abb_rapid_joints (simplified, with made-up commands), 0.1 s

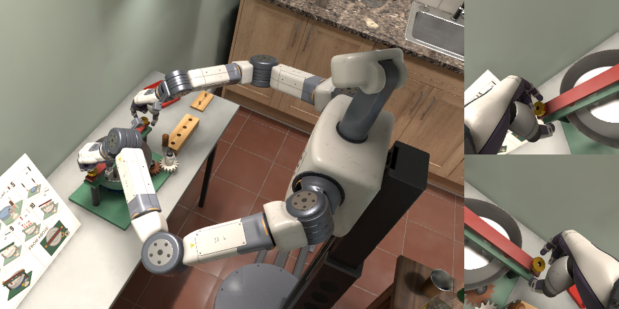R joints 71 26 -74 85 41 -74 57, 670 -89 195, 0 0 -100, 100 2 0, 32, tips 15 15 124, 15 79 125, 6 44 74, -10 41 66, -21 39 59. L joints 60 31 -56 86 37 -77 45, 678 171 196, 0 0 -100, -100 -3 0, 31, tips 15 -15 124, 15 -79 125, 7 -43 74, -10 -40 66, -21 -39 60. Torso joints 766. Base. Camera 154 828 1227, 14 -66 -74, -91 -38 17
T_ROB_R: MoveAbsJ [70.5,26.0,-74.0,84.5,41.3,-73.7,56.9], v10, fine, tool0;
T_ROB_R: g_MoveTo 31.9;
T_ROB_R: Set_thumb [14.5,14.5,124.0];
T_ROB_R: Set_index [14.9,79.2,125.3];
T_ROB_R: Set_middle [6.4,43.7,74.1];
T_ROB_R: Set_ring [-9.5,40.7,66.0];
T_ROB_R: Set_little [-21.4,38.7,59.3];
T_ROB_L: MoveAbsJ [59.8,31.3,-56.4,85.9,36.7,-76.8,45.1], v10, fine, tool0;
T_ROB_L: g_MoveTo 31.4;
T_ROB_L: Set_thumb [15.0,-14.5,124.4];
T_ROB_L: Set_index [14.8,-78.5,125.1];
T_ROB_L: Set_middle [6.6,-43.4,74.0];
T_ROB_L: Set_ring [-10.0,-40.3,65.8];
T_ROB_L: Set_little [-21.0,-39.2,59.5];
Set_torso [766.5];
Set_base [0.0,0.0,0.0];

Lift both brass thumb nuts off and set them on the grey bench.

T_ROB_R: MoveAbsJ [70.5,26.2,-73.9,84.7,41.3,-73.7,57.0], v10, fine, tool0;
T_ROB_R: g_MoveTo 31.7;
T_ROB_R: Set_thumb [14.5,14.4,124.0];
T_ROB_R: Set_index [15.0,79.0,125.2];
T_ROB_R: Set_middle [6.4,43.9,73.6];
T_ROB_R: Set_ring [-9.5,40.7,65.6];
T_ROB_R: Set_little [-21.2,38.7,59.4];
T_ROB_L: MoveAbsJ [60.1,31.5,-56.0,83.9,37.2,-75.4,43.4], v150, fine, tool0;
T_ROB_L: g_MoveTo 31.6;
T_ROB_L: Set_thumb [15.0,-14.7,124.4];
T_ROB_L: Set_index [14.7,-78.6,125.1];
T_ROB_L: Set_middle [6.6,-43.4,74.1];
T_ROB_L: Set_ring [-10.1,-40.3,65.8];
T_ROB_L: Set_little [-20.7,-39.2,59.6];
Set_base [0.0,0.2,0.0];
